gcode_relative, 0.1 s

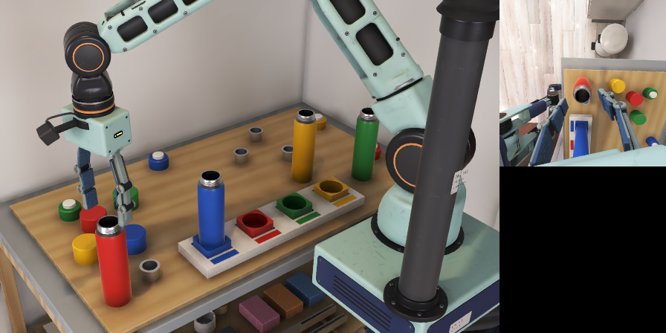R 388 376 222, 0 0 -100, 96 29 0, 72. Base. Camera -491 762 864, 67 -53 -52, -61 -79 1

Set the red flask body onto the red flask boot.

G91 G1 X-1.0 Y0.3 Z-10.1 A0.0 B0.0 C0.0 S67.6
